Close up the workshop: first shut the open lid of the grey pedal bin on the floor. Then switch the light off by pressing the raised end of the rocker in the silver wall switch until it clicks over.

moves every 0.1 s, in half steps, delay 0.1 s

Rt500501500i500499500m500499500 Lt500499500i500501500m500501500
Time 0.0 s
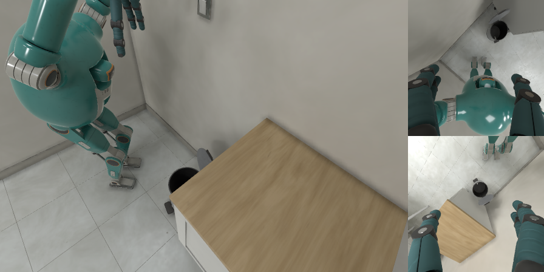C551 R458553371500600500503500600126t500425646i512574647m488574647e412532416 L446554463500600500497500400126t500575645i512426647m488426647e420532523

R508510502t500509500i500491500m500491500 L506500502500502496500t500491500i500509500m500509500
R518528504502504500500t500512500i500488500m500488500 L516500506502506492500t500488500i500512500m500512500
R532548506504506500500t500511499i500489499m500489499 L526500512502510484500t500489500i500511500m500511500
R544564508504508500500t500508499i500490499m500490499 L536500514504512478500t500492500i500511500m500511500
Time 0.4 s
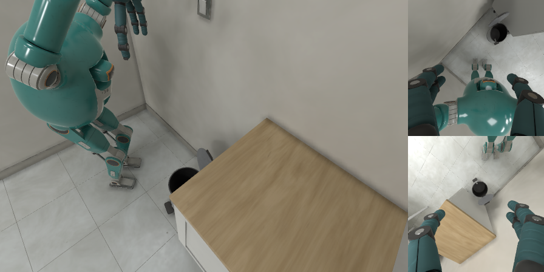C551 R461557372500600501505499600111t500435646i512563647m488563647e413533416 L449554464504600501494501400112t500565646i512436647m488436647e420532523

R552576510504510500500t500506500i500489500m500489500 L542498518506516474500t500494500i500511500m500511500
R556586512504512500500t500506500i500488500m500488500e534536512 L546498520508518472500t500494500i500511500m500511500
R558590514506512498500t500506500i500488500m500488500e532536510 L544498518512518472500t500494500i500511500m500511500
R558592516506514498500t500507500i500488500m500488500e534540508 L544498516514518470500t500493500i500511500m500511500
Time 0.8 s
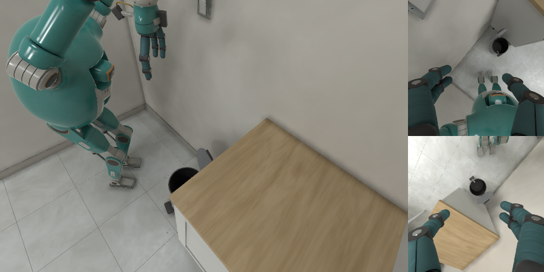C551 R472574374500600504512496599089t500444646i512550647m488550647e420540418 L458554468523597504483508402090t500557646i512449647m488449647e419533526

R558594516506514498500t500508500i500488500m500488500 L542498518516518470500t500492500i500511500m500511500
R556592518506514498500t500509500i500495500m500495500 L540496518518516472500t500492500i500510500m500510500
R554594520506516498500t500509500i500495500m500495500 L538494516520518474500t500491500i500505500m500505500
R552596520508518498500t500509500 L536496514522518476500t500491500i500504500m500504500
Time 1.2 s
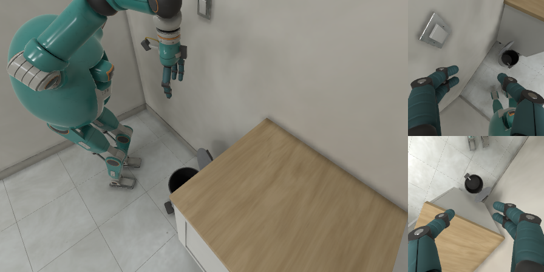C551 R485594378502600509523491597068t500453646i512539647m488539647e427549420 L468553472544589511474524407069t500547646i512462647m488462647e419534528

R550596520508518498500t500504500i500499500m500499500e526542502 L532498512522518476500t500491500
R548596522506518498500t500506499i500492499m500492499 L532498512522518476500t500499499i500505499m500505499
R548596524506518498500t500504500i500499500m500499500 L530496514524518478500t500490498i500511498m500511498
R546598524508518496500t500508499i500494499m500494499 L528498514526516480500t500496499i500502499m500502499
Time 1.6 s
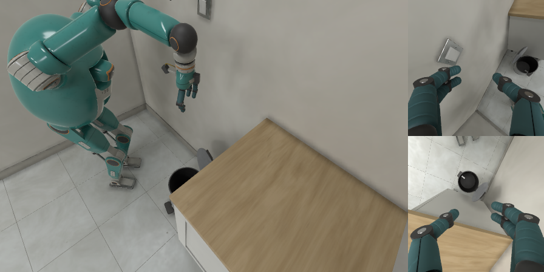C551 R495614382504599513535486593055t500461645i512534646m488534646e434559420 L475552475561577517468544416057t500540646i512466646m488466646e419534530

R546598522508520496500t500502500i500502500m500502500 L528496510526518480500t500498500i500496500m500496500
R544598522508520496500e528568500 L526496510526518480500i500494501m500494501
R544600524508520496500 L524496512526518482500e492502514
R542600524506520498500 L522496512526520484500
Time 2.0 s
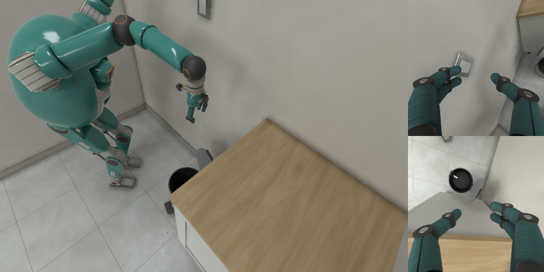C551 R505636387508598518548480586053t500464645i512534646m488534646e440572420 L481551477574564522466564431054t500536645i512465646m488465646e419535533

R540596522506520496500e518568496 L520492508528520484500
R536602522506520496500e518578496 L520498508528520486500
R538600520506520496500 L520496510526520486500e508520522
R538600520506520496500 L518494510526520486500e510522524
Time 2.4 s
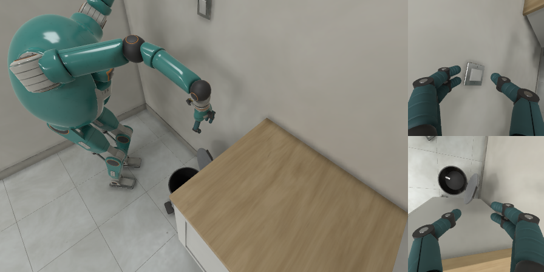C551 R514657392513597521560475577053t500464645i512535646m488535646e444587419 L486549479584550522465580452054t500536645i512465647m488465647e417536536

R536602520504518496500 L518496510528520486500
R536602518504518496500e510574476 L516494508528522488500
R534596516504518496500e508578472 L514496508526520490500e504524526
R532588514504516496500 L512496508524518490500e508526524
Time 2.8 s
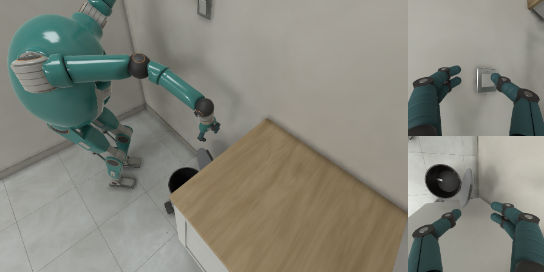C551 R522679397517596522569472567054t500464645i512535646m488535646e447601414 L490548481591537517467591474054t500536645i512465647m488465647e418540541

R528574512502512496500 L510496506520516492500
R518558508502510498500 L508496504514512494500
R510536504 L504498502510508496500
R506514500500502498500
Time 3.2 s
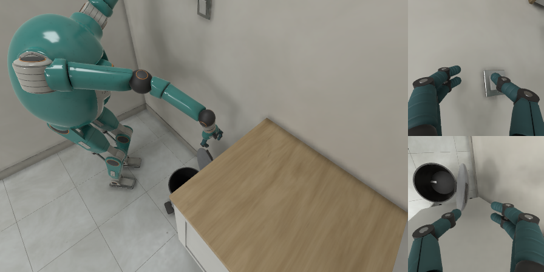C551 R527694399520595522574470560054t500464645i512535646m488535646e448614406 L492547482595530511471595490054t500536645i512465647m488465647e419545546

hold
hold
hold
R498510500e502510504 L504510500498500502500e512516500
R496532500500500502500e504530512 L508528500500500504500e536548500
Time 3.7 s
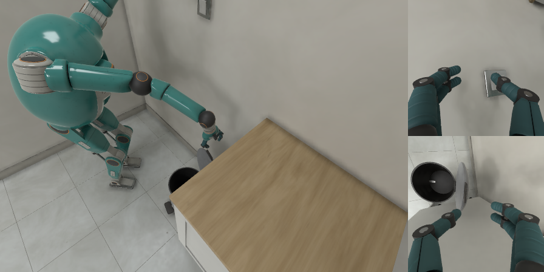C551 R528695399521595522574469560054t500464645i512535646m488535646e448615405 L492547482595530511471595491054t500536645i512465647m488465647e418545546

R494554500500500504500e508550520 L510548500e552578498
R498558502e510556526 L508556500500500502500e552588498
R502548502e508552526 L500550500e546582498
R502536500e506546522 L494540500e536570496
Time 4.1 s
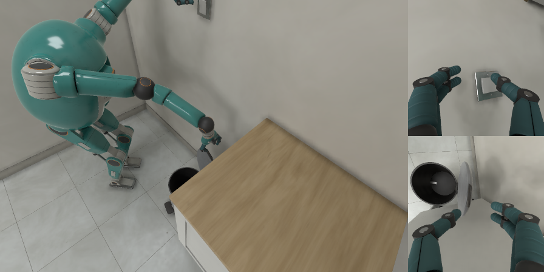C551 R527705399519596522575471560054t500464645i512535646m488535646e449624408 L494556482594532511469594491054t500536645i512465647m488465647e428559546

R502530500e506542520 L494532498500500498500e528560494
R504530500e504542520 L496532498e526558492
R504524498500500498500e504542522 L494528500500500498500e526558490
R504510500e502530520 L494514502e522544490
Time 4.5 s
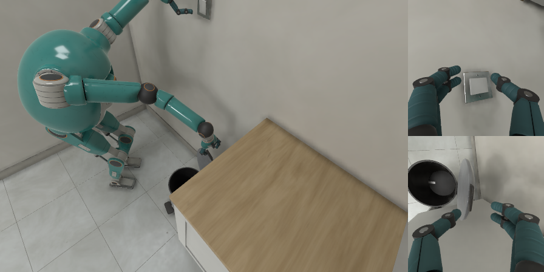C551 R527713399520595522575471560054t500464645i512535646m488535646e450634413 L493565482594532510469595491054t500536645i512465647m488465647e434573545

R504496500500500498500e500512510 L494498502500498498500e512518492
hold
L500500498
hold
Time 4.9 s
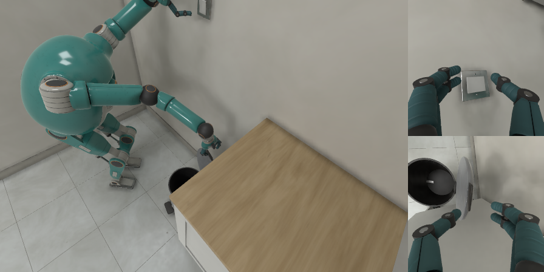C551 R528713399522595522574469560054t500464645i512535646m488535646e450638416 L492565482595530511471595490054t500536645i512465647m488465647e437578544

hold
R500520506 L502500500504498496500
R502540510 L502500500508496494500e494490500
R502556512 L502500502510494492500
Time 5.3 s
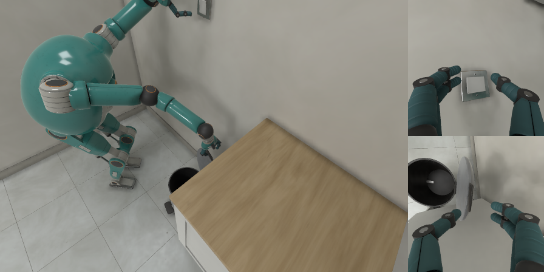C551 R528715399521595522574469560054t500464645i512535646m488535646e450639415 L492566482595529512472595491054t500536645i512465647m488465647e437578543

R502562510 L502496504512492490500e494486496
R498568508 L504496502516490490500
R496564504 L504496502518490488500
R492552498 L504496502518488486500
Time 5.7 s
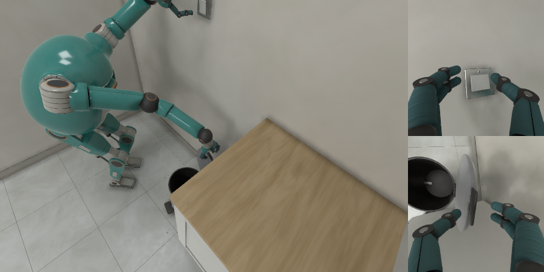C551 R528728402521595522574470560054t500464645i512535646m488535646e450646410 L493565483596521520479598499054t500536645i512465647m488465647e436575542

R484536494502500498500 L504496504520488484500
R466518482504498494500 L504494504520486484500
R444506474506496492500 L504494504520486484500e498486486
R426502464508496490500 L504494504520488484500e492480488
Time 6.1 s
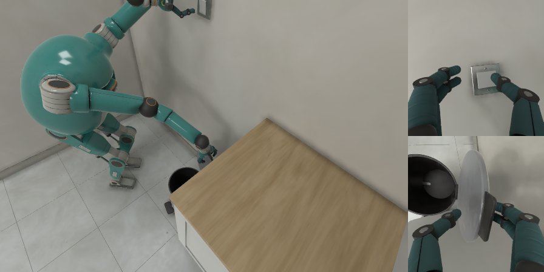C551 R524736400523594524573467560054t500464645i512535646m488535646e448650410 L494563484595507530489599511054t500536645i512465647m488465647e438574539

R412508458510494490500 L504496506520488486500
R408518457512494488500 L506496504520486486500
R408530455512494488500 L508496504520486486500e498486486
R410538455510492490500i500499501 L506494504520488484500e488476486
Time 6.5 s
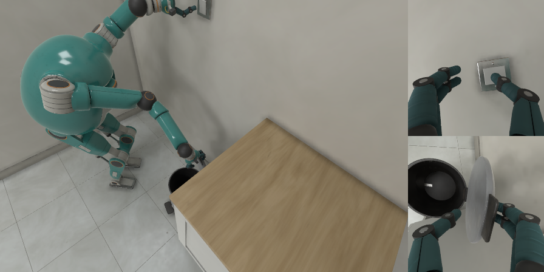C551 R508737392530590532568456559054t500464645i512536646m488535646e444650420 L495562485592491539498597525054t500536645i512465647m488465647e437572536

R414546458510492490500m500500501 L504494504518488486500e484470484
R420558462512494488500 L504498504516490488500e484470482
R426566462512494488500 L504496504514492490500e486474484
R434574466512494488500 L504498502512494492500e488480486
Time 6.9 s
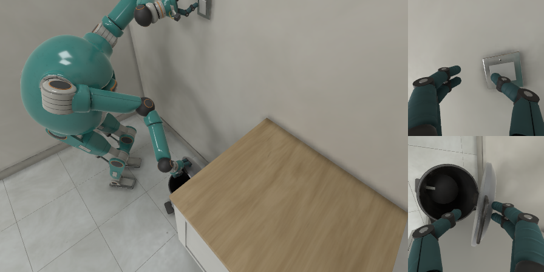C551 R490747383536584541560445558054t500464645i512536647m488536647e441659416 L496561486586476545506592538054t500536645i512465647m488465647e434566533

R442580472512494488500 L502498502508494494500
R448586474510494488500i500500499 L500498502504496496500e496492492
R454588476510494488500
R458586480510494488500
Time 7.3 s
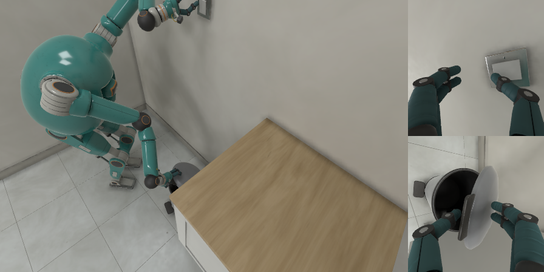C551 R477764377541576550552435556054t500464645i512535647m488535647e436673404 L496560486583469547508589544054t500536645i512465647m488465647e433563531

R464578482510496490500t500499500
R472564486508496492500
R480552488506496494500
R488538492504498494500t500500501
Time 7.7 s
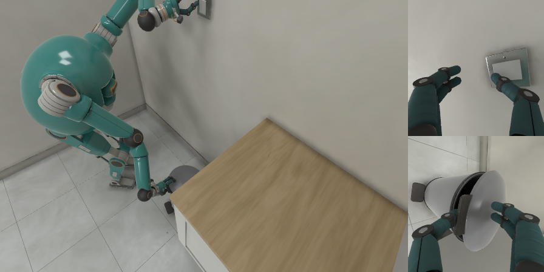C551 R469780374544569557545428552055t500463645i512535646m488535647e428685388 L496560486583469546509589544054t500536645i512465647m488465647e433562531

R490530496
R494520498500500498500
R498514498500500498500t500502500
R500510500
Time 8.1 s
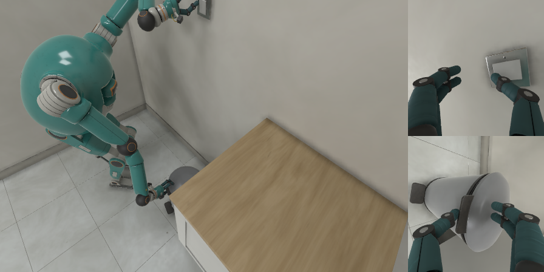C551 R467787373546566559542425551056t500462646i512535646m488535647e422689380 L496560486583469546508589544054t500536645i512465647m488465647e433562531

R500510500502498498500
R500508500t500502499
R500508500
R500508500
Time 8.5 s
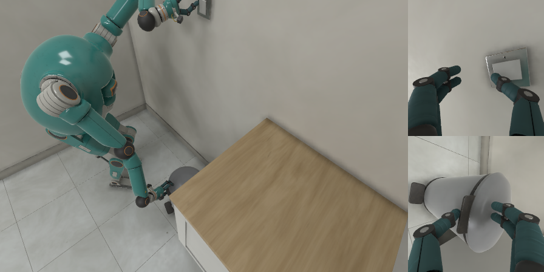C551 R467789373546565560541424551055t500464646i512535646m488535647e419691376 L496560486583469547508589544054t500536645i512465647m488465647e433562531

R498508498t500499500
R500508500
R500508500502500498500
R496508498
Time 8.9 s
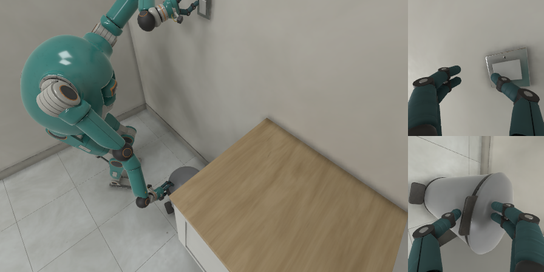C551 R467791373546565560541424551054t500464645i512535646m488535647e418691373 L496560486583469547508589544054t500536645i512465647m488465647e433562531

R488506494
R476506488m500499499
R464502482
R450494474
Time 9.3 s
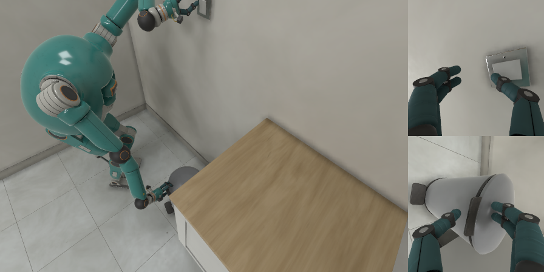C551 R464792371547564561540423550055t500464645i512535646m488536647e415693371 L496560486583469547508589544054t500536645i512465647m488465647e433562531

R442486472
R450476474
R466472484
R484480492
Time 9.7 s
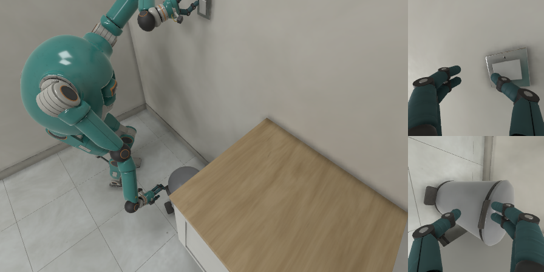C551 R453790366547564561540423550055t500464645i512535646m488535646e416693374 L496560486583469547508589544054t500536645i512465647m488465647e433562531

hold
hold
R500500500
hold
L502500500
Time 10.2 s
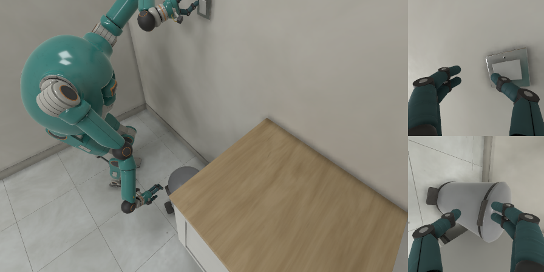C551 R451787365547564561540423550055t500464645i512535646m488535646e417692376 L496560486583469547508589544054t500536645i512465647m488465647e433562531

L504500502
L508502506
L508502510
L508500510
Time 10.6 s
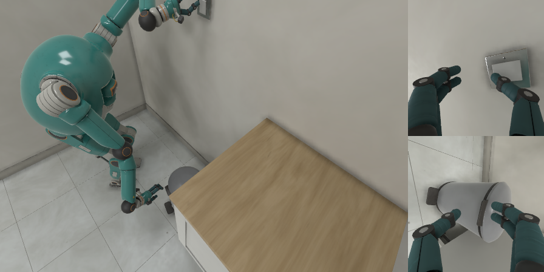C551 R451787365547564561540423550055t500464645i512535646m488535646e417692376 L497560487583469547508589544054t500536645i512465647m488465647e433563531

L508500508
L510500506
L510502508
L508502508
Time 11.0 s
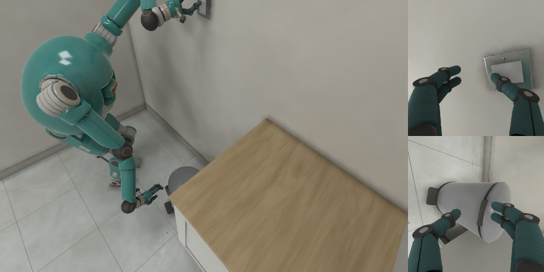C551 R451787365547564561540423550055t500464645i512535646m488535646e417692376 L499560489583469547509589544054t500536645i512465647m488465647e433563533

L508500508
L508500508
L508500508
L510500510
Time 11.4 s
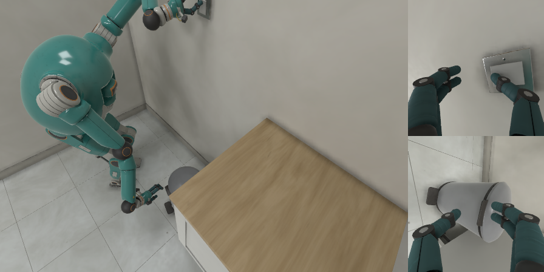C551 R451787365547564561540423550055t500464645i512535646m488535646e417692376 L500560490583469546508589544054t500535645i512465647m488465647e432564534

L512500512t500502501
L510500512
L512500512
L516500516
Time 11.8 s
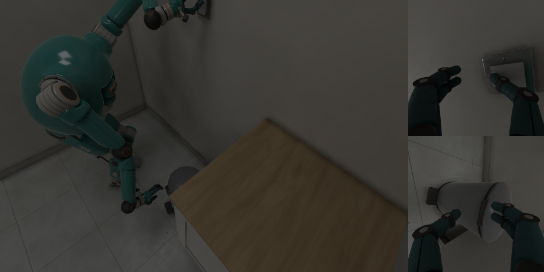C551 R451787365547564561540423550055t500464645i512535646m488535646e417692376 L501560491583469546508589544052t500534645i512465647m488465647e432565535

L518500520t500505501
L504502504500500500500
Lt500508502
Lt500508502
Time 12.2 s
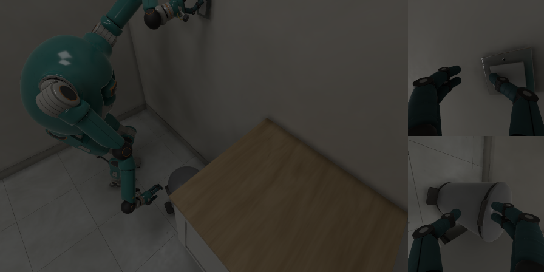C551 R451787365547564561540423550055t500464645i512535646m488535646e417692376 L502560491583470547508590544051t500533645i512465647m488465647e432565535

Lt500509502
hold
Lt500509501
hold
L492502494500502498500t500510501
L476502478500506498500
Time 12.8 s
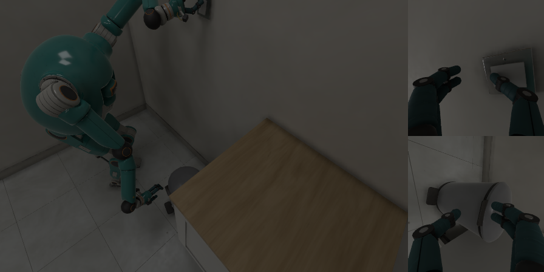C551 R451787365547564561540423550055t500464645i512535646m488535646e417692376 L501560491583470546508590544053t500534646i512465647m488465647e432565535

L458500460500516500500t500504500
L444498448500526500500t500496499
L446498452500528500500t500494499
L456500460500526500500
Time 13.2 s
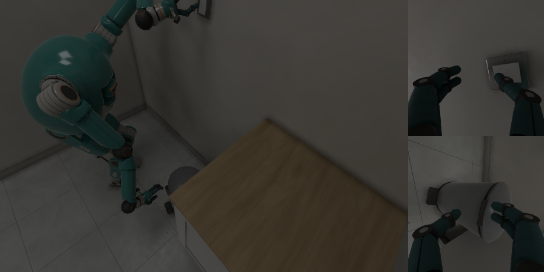C551 R451787365547564561540423550055t500464645i512535646m488535646e417692376 L493560484588469537513589543060t500542646i512465647m488465647e431563534

L474502476500518500500t500497500
L488500490
hold
hold
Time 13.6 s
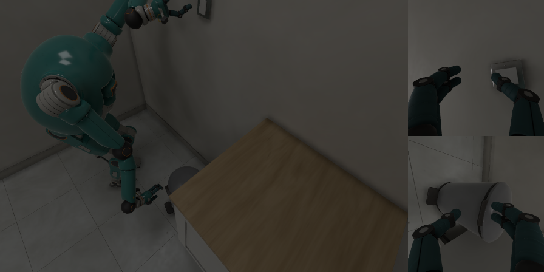C551 R451787365547564561540423550055t500464645i512535646m488535646e417692376 L487560478592469525519589540055t500537646i512465647m488465647e429562536

L502500500
hold
hold
hold
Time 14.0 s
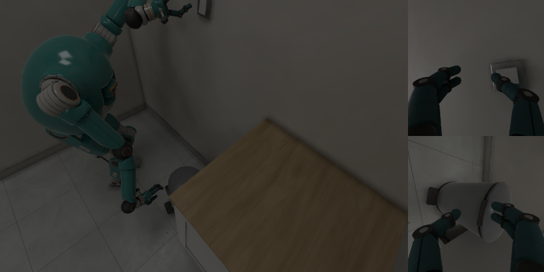C551 R451787365547564561540423550055t500464645i512535646m488535646e417692376 L487560478592469525519589540055t500536646i512465647m488465647e429562536

hold
hold
hold
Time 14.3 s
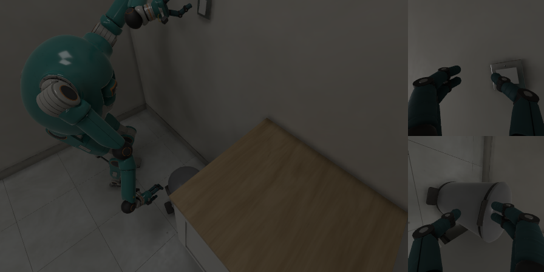C551 R451787365547564561540423550055t500464645i512535646m488535646e417692376 L487560478592469525519589541055t500536646i512465647m488465647e429562536

hold
hold
hold
hold
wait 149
done
